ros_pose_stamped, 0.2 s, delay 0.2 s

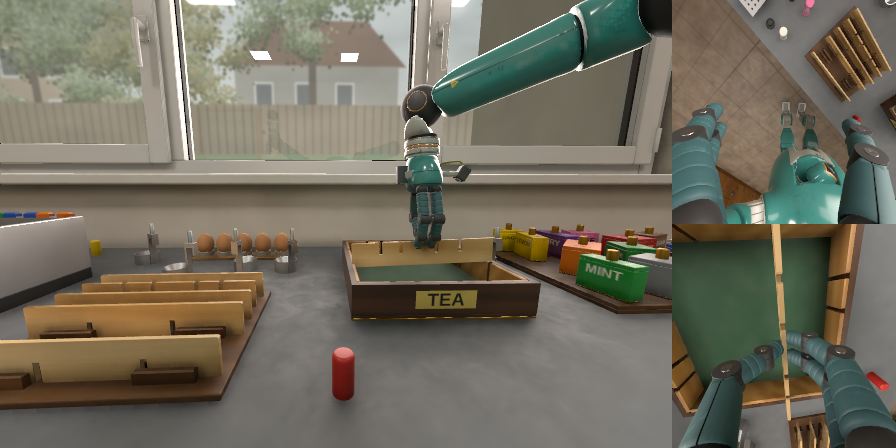R 360 -496 102, -9 5 -99, -70 71 10, 0, tips 0 -8 145, 12 8 146, -12 8 146. L 486 145 416, 0 0 -100, 0 -100 0, 126, tips 0 75 145, 12 -74 147, -12 -74 147. Base. Head -46 9. Camera 165 -67 202, 69 -71 -16, -72 -70 0
right_pose: {position: {x: 0.3601, y: -0.4961, z: 0.1018}, orientation: {x: 0.381, y: -0.923, z: -0.043, w: 0.034}}
right_gripper: {position: 0.0000}
right_thumb: {thumb_x: 0.0000, thumb_y: -0.0076, thumb_z: 0.1445}
right_index: {index_x: 0.0115, index_y: 0.0077, index_z: 0.1458}
right_middle: {middle_x: -0.0115, middle_y: 0.0079, middle_z: 0.1460}
left_pose: {position: {x: 0.4857, y: 0.1449, z: 0.4157}, orientation: {x: -1.000, y: -0.001, z: 0.001, w: 0.000}}
left_gripper: {position: 0.1261}
left_thumb: {thumb_x: 0.0000, thumb_y: 0.0751, thumb_z: 0.1454}
left_index: {index_x: 0.0115, index_y: -0.0741, index_z: 0.1465}
left_middle: {middle_x: -0.0115, middle_y: -0.0741, middle_z: 0.1465}
base: {forward: 0.0000, left: 0.0000, turn_left: 0.000}
head: {pan: -0.801, tilt: 0.161}

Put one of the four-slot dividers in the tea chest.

right_pose: {position: {x: 0.3589, y: -0.4974, z: 0.0861}, orientation: {x: 0.382, y: -0.923, z: -0.049, w: 0.019}}
right_thumb: {thumb_x: 0.0000, thumb_y: 0.0204, thumb_z: 0.1265}
right_index: {index_x: 0.0115, index_y: -0.0162, index_z: 0.1319}
right_middle: {middle_x: -0.0115, middle_y: -0.0162, middle_z: 0.1329}
left_pose: {position: {x: 0.4856, y: 0.1449, z: 0.4156}, orientation: {x: -1.000, y: -0.001, z: 0.001, w: 0.000}}
base: {forward: -0.0001, left: 0.0000, turn_left: 0.000}
